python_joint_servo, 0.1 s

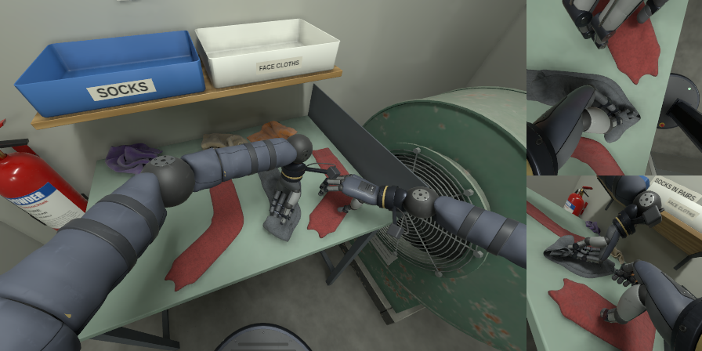R joints 39 68 -66 104 133 -20 -74, 503 -210 858, 26 39 -88, 50 73 47, 62, tips 15 8 124, 21 85 125, 4 85 125, -12 86 122, -28 88 109. L joints 73 -5 -92 57 85 -93 35, 450 -60 836, -70 36 -61, -54 28 79, 0, tips 17 -40 125, 22 -54 127, 4 -48 126, -12 -46 122, -28 -49 109. Torso joints 691. Base. Head 0 49. Camera 129 0 1400, 66 0 -75, 0 -100 0
right.servo_j([0.685, 1.188, -1.151, 1.811, 2.328, -0.347, -1.299])
right.gripper.move(0.062)
right.move_thumb(0.015, 0.008, 0.124)
right.move_index(0.021, 0.085, 0.125)
right.move_middle(0.004, 0.085, 0.125)
right.move_ring(-0.012, 0.086, 0.122)
right.move_little(-0.028, 0.088, 0.109)
left.servo_j([1.272, -0.087, -1.602, 0.992, 1.477, -1.620, 0.618])
left.gripper.move(0.000)
left.move_thumb(0.017, -0.040, 0.125)
left.move_index(0.022, -0.054, 0.127)
left.move_middle(0.004, -0.048, 0.126)
left.move_ring(-0.012, -0.046, 0.122)
left.move_little(-0.028, -0.049, 0.109)
torso.move(0.691)
base.move(0.000, 0.000, 0.000)
head.move(0.000, 0.849)

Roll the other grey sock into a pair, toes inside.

right.servo_j([0.684, 1.187, -1.151, 1.811, 2.328, -0.346, -1.299])
right.move_thumb(0.015, 0.007, 0.125)
left.servo_j([1.291, -0.012, -1.626, 1.160, 1.409, -1.501, 0.711])
left.move_thumb(0.020, -0.080, 0.103)
left.move_index(0.019, -0.029, 0.115)
left.move_middle(0.005, -0.036, 0.119)
head.move(0.002, 0.846)
